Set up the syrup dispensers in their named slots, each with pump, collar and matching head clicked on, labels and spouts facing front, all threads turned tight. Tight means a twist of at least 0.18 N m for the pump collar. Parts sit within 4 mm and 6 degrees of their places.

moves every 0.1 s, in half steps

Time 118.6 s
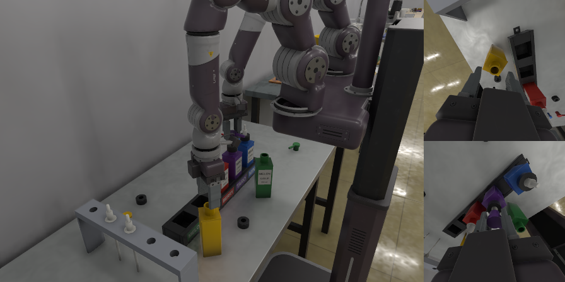C527 R514619491500600500591500542030e550504502 L493625413499600500457500590056e502498418

R504524502
R504526502
L498502501
Re491516494 L499512503e507514503
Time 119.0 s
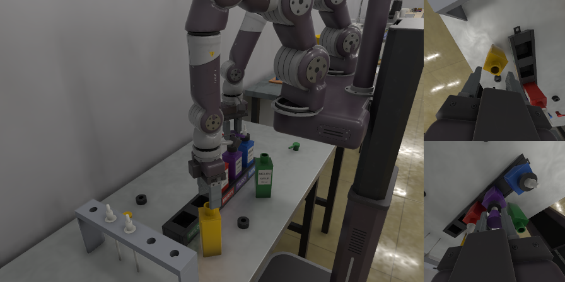C527 R514619491500600500591500542030e550504502 L493625413499600500457500590056e502498418

L499524503
R504516502 L499532503
R504506502 L498534501
R503496501 L498528501
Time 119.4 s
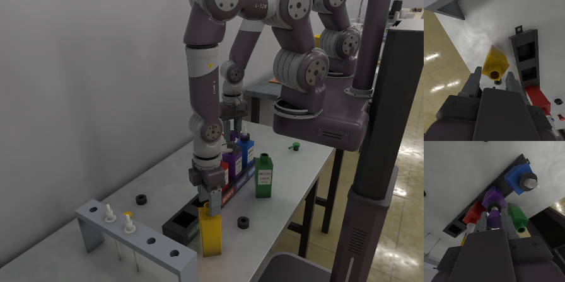C527 R514619491500600500591500542030e550504502 L493632414500600500457500590056e501504417

R503490501500500500500 L501518502499500503500
R504486502 L502508503499500503500
L504502502
R503494501 Le527506511
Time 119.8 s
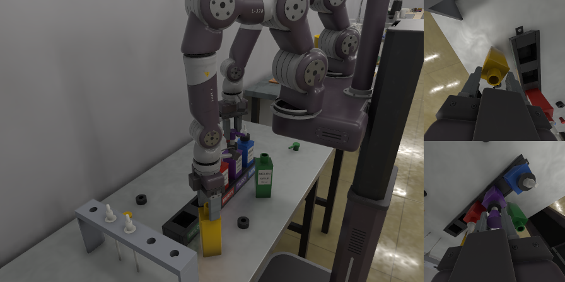C527 R514618492500600500591500542030e551502503 L492635414499600500457500590056e500507417

L503500501
Le527506511
L503498501500500500460e527504511
L503498501500500500460
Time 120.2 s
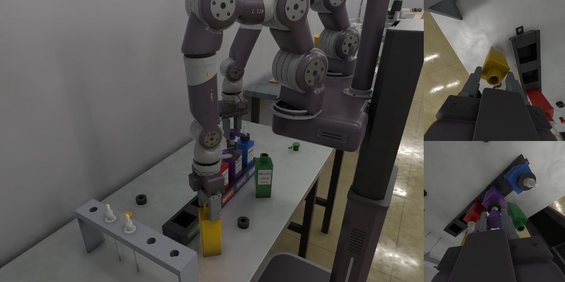C527 R514618491500600500591500542030e551503503 L492635414499600500457500590056e501507418

L504498502500500500460
L503496501500500500473
hold
hold
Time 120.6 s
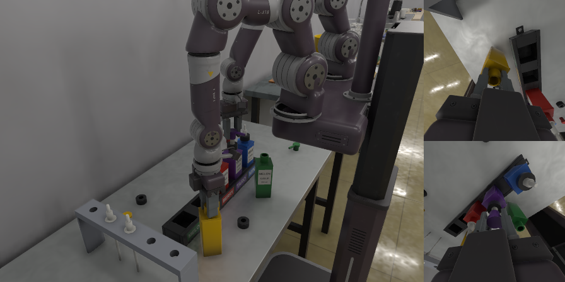C527 R514618491500600500591500542030e552503503 L493635414499600500457500590027e503508418

hold
R504498502
hold
hold
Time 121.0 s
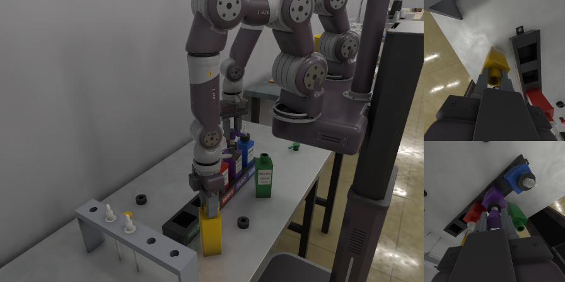C527 R514618491500600500591500542030e552503503 L493635414499600500457500590027e503508418

hold
R503504501
R503510501
R503508501
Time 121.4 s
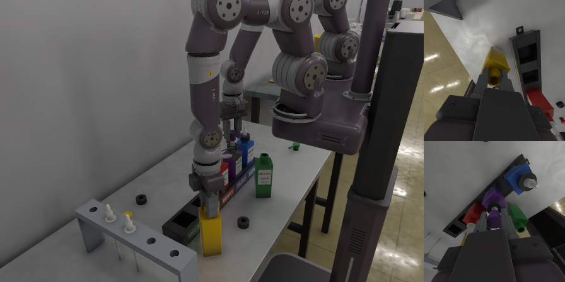C527 R514619491500600500591500542030e551504503 L493635414499600500457500590027e503508418

R503502501500500500526
hold
hold
hold
R501496502 L501494502
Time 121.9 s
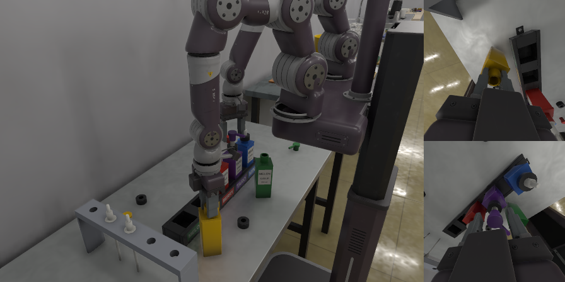C527 R514619491500600500591500542056e551504503 L493635414499600500457500590027e503508418

R501478502 L501478502501502502500
R501456502 L502456503501508502500
R502436506500492500500 L502434513500518500500
R499428513500482500500 L502422528500528500500
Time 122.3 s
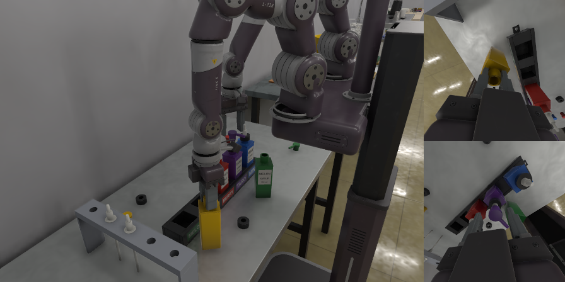C527 R514612492500600500590500544056e555499504 L492627415499600500463500593027e507500421

R493440525500478500500 L498426543500534500500
R487466538500476500500 L494440555500536500500
R479496554500468500500 L490456563500536500500
R472518565502458499500 L488468567500538500500
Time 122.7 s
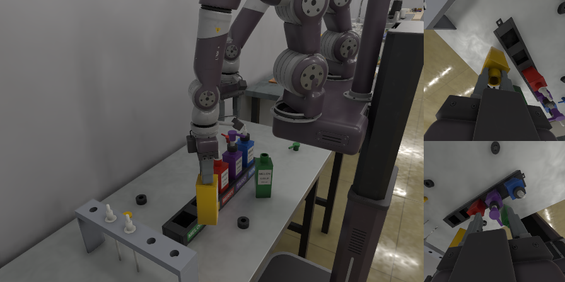C527 R511604499499600500580501560056e557495509 L491614425498600499487500599027e514490431

R470540576502446499500 L487478572500538500500
R468554585500436500500 L487484577500538500500
R470564586500430500500 L489490583502538499500
R472570583501428502500 L489496583503536501500
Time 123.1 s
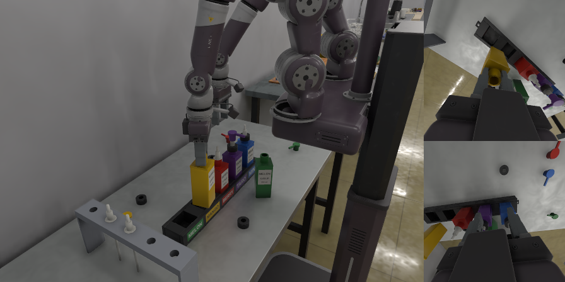C527 R505612514500600500552500585056e548504518 L488610439498600499511501599027e515488441

R473576574501428502500 L491510572501530502500
R476582567501428502500 L493520553501522502500
R479590558501430502500 L497524531502512499500
R484596547501434504500 L499520513
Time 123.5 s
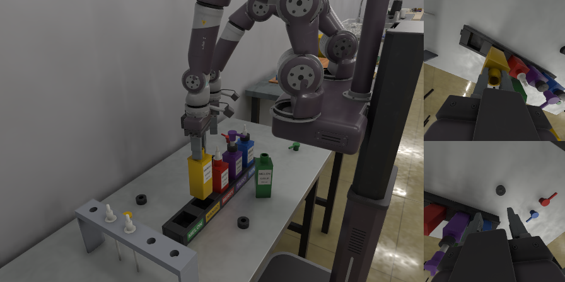C527 R498631530501600500496500600056e539519526 L486614453498600500530501595027e511491448

R489600534501442504500 L504514502
R494596523501452502500 L504508499
R497582514501466502500
R499566506501478502500 L500500500
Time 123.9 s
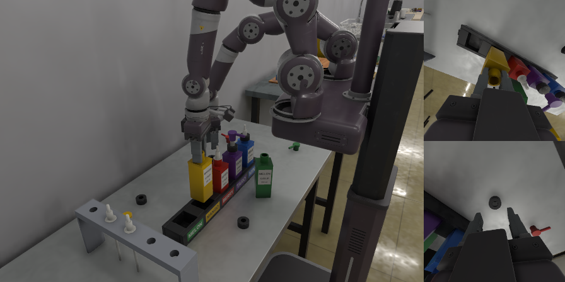C527 R496651536501600500462501592056e534536530 L486617453499600500530500595027e510493449

R501544502501488502500
R503524501 L503498501
R503510501
hold
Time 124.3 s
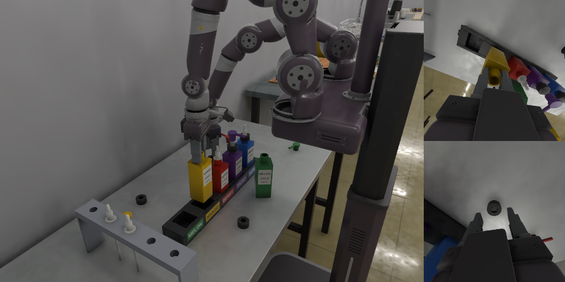C527 R496658536500600500457500590056e533542531 L486617453499600500530500595027e509493449

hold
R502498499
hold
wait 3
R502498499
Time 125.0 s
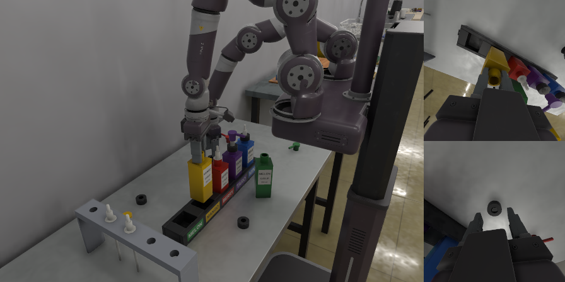C527 R496658536500600500457500590056e533543530 L486617453499600500531500595027e509493449

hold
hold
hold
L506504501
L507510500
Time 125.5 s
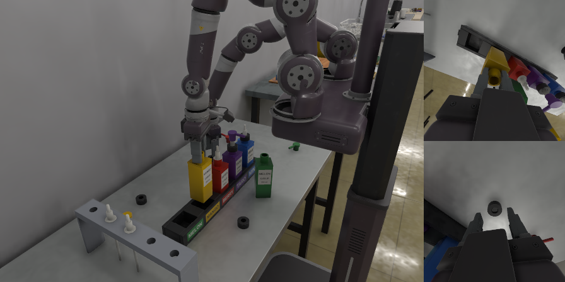C527 R495658536500600500457500590056e533543530 L486617453499600500530500595027e509493449

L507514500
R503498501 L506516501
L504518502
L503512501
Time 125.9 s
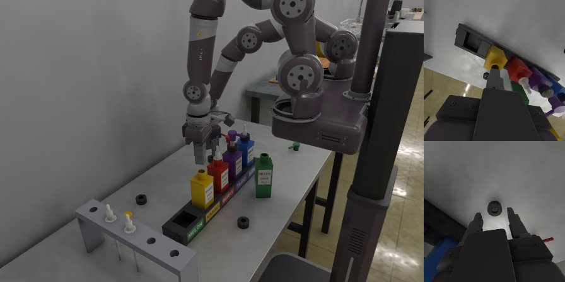C527 R495658536500600500457500590056e533542530 L486621453499600500531500595000e507496450

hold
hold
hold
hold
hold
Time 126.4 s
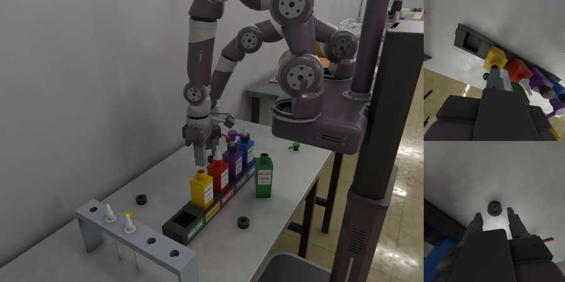C527 R495658536500600500457500590056e533542530 L486622453499600500530500595000e506496450

L486506507500496500540
L467514513500490500540
L445522519500480500538
L431528523500472500500
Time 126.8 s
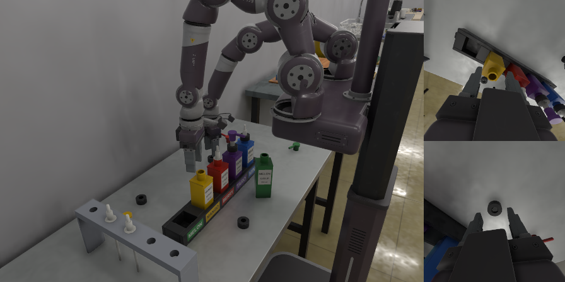C527 R496658536500600500457500590056e533542530 L480625455499600500523500597056e502500451

L425530525500468500500
L427528524501466502500
L431528523501466502500
L437526524501466502500
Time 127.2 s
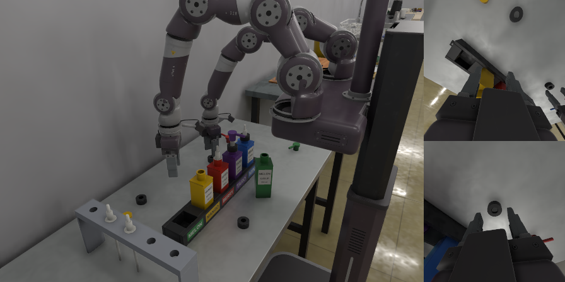C527 R495658536500600500457500590056e533542530 L464632460500600500499500600056e493510454

L437526524499464503500
L435526523499464503500
L437528521501464502500
L437530521501464502500
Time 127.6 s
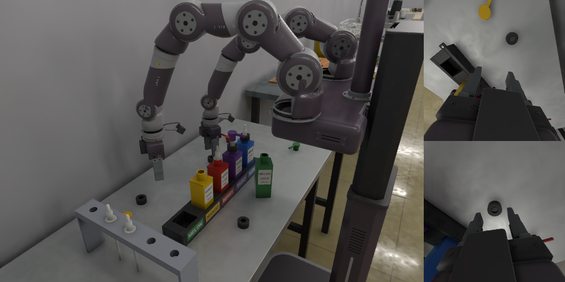C527 R495658536500600500457500590056e533542530 L450638465500600500474500596056e486520457

L435538523501464502500
L437544521501466502500
L443552520501470502500
L454556517499474503500
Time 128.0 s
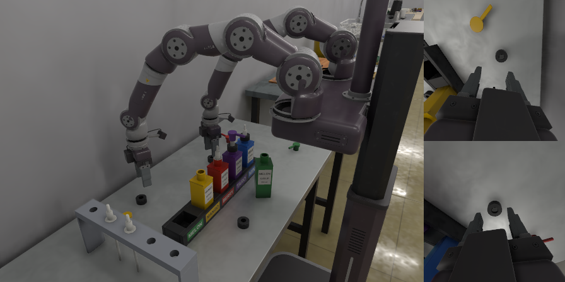C527 R495658536500600500457500590056e533542530 L438646469500600500453500588056e480535459

L471554510499480503500
L487548506501488502500
L497534502501494502500
L501518502
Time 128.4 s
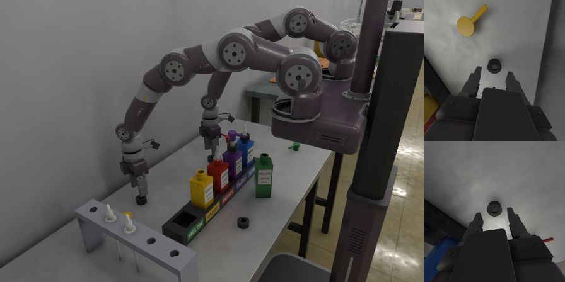C527 R495658536500600500457500590056e533542530 L432658471500600500442500582056e478548460

L503506501
hold
hold
hold
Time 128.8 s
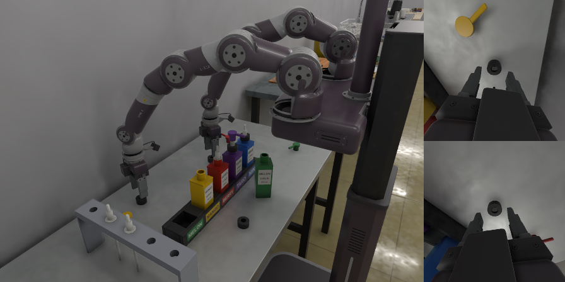C527 R495658536500600500457500590056e533542530 L432659471500600500442499581056e478549460

L503510501
L503524501
L503534501
L502532499499500503500
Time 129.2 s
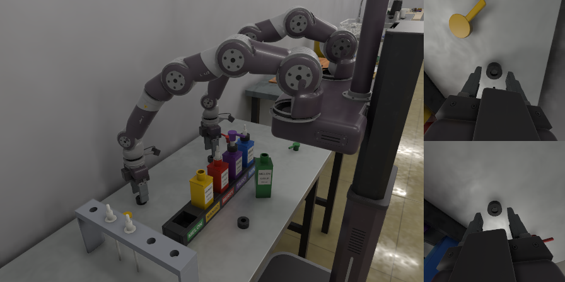C527 R495658536500600500457500590056e533542530 L432665471500600500442500582056e478554460

L502526499
L503518501
L503508501
L503502501
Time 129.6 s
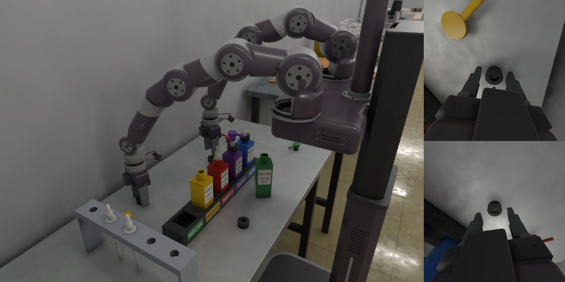C527 R495658536500600500457500590056e533542530 L432668471499600500442499581056e478558460

hold
L503498501
L503498501500500500460
L503498501500500500460
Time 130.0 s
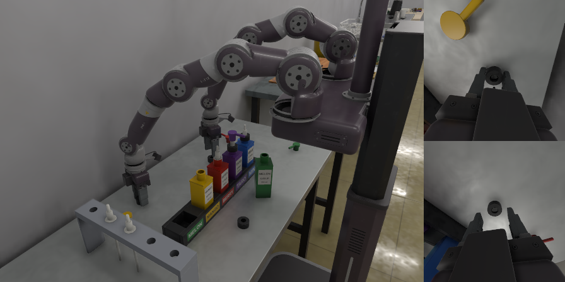C527 R495658536500600500457500590056e533542530 L432669471499600500442499582037e478559460

L503496501500500500461
hold
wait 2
L503476501500498500500
L503450501500492500500
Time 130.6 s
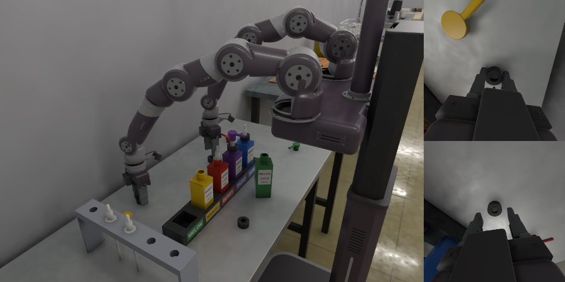C527 R495658536500600500457500590056e533542530 L432668471499600500442499581037e478557460

L507420500500482500500
L512402499500474500500
L520398501500468500500
L530402501499464498500
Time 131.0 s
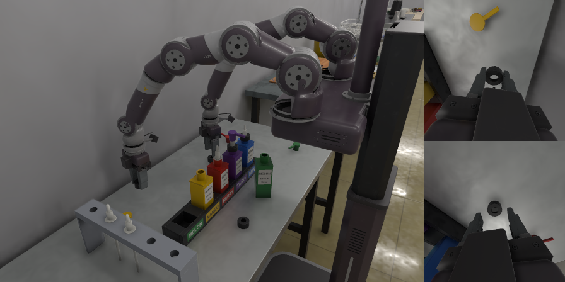C527 R495658536500600500457500590056e533542530 L434649471498600501429498570037e479538460

L543410502501462497500
L552418501501462497500
L559430501501462497500
L564438502499462498500
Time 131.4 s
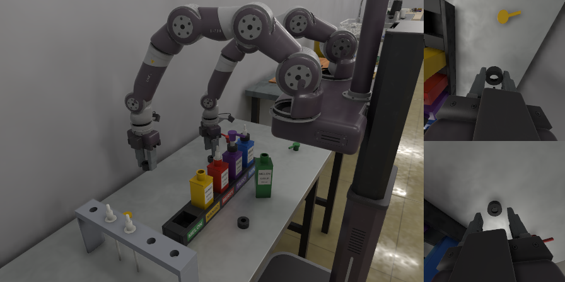C527 R495658536500600500457500590056e533542530 L443632471498600501412498548037e486519459

L570446503499460498500
L574452502499460498500
L576460501501462497500
L579464502502462499500
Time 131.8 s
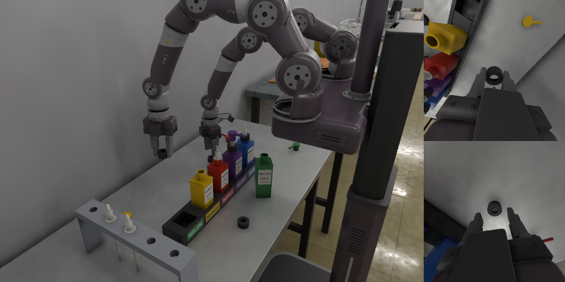C527 R495658536500600500457500590056e533542530 L458622472498600500402498521037e496506460

L582464502500460500500
L583462501499460498500
L587462503501460497500
L592462503501462497500
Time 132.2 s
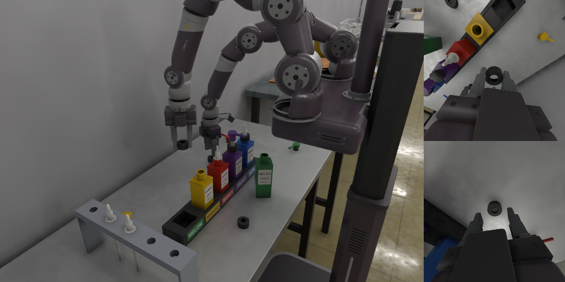C527 R495658536500600500457500590056e533542530 L475615472498600501400498493037e507496459

L599462502499462498500
L602464503499462498500
L596478502502468499500
L579494502502476499500
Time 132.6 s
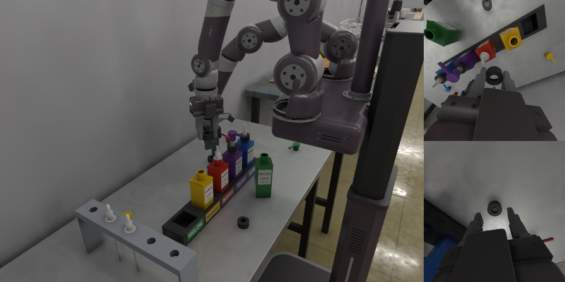C527 R496658536500600500457500590056e533543530 L494608473498600500405498467037e521487458

L549510500501486497500
L520518501
L506516501499498498500
L503510501
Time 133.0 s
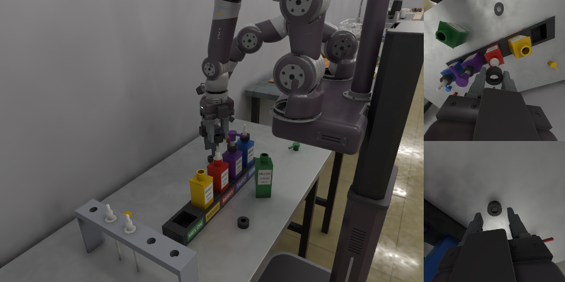C527 R495658536500600500457500590056e533543530 L500611473499600500408500461037e522488460

L504504499
L504502499501500502500
hold
hold
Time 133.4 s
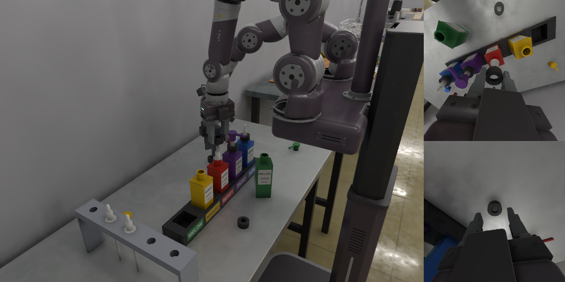C527 R496658536500600500457500590056e533542530 L501612473499600500408499461037e522489460

hold
L501506502
L501514502
L502522499
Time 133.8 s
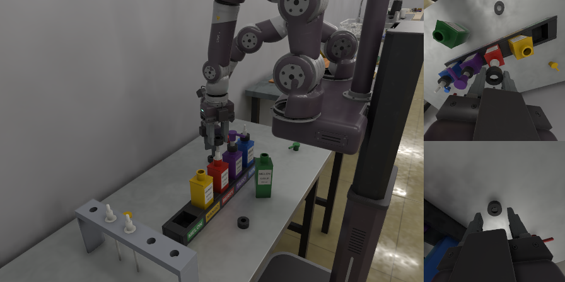C527 R496658536500600500457500590056e533543530 L500614473499600500408499461037e520490461

L502528499
L503532501
L503532501
L503526501
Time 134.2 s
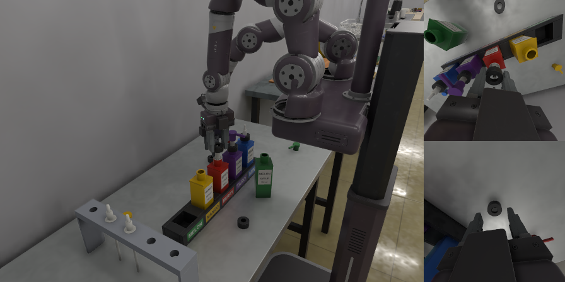C527 R495658536500600500457500590056e533542530 L500620473499600500408499461037e516495464

L503520501
L503514501
L502510499
L502508499
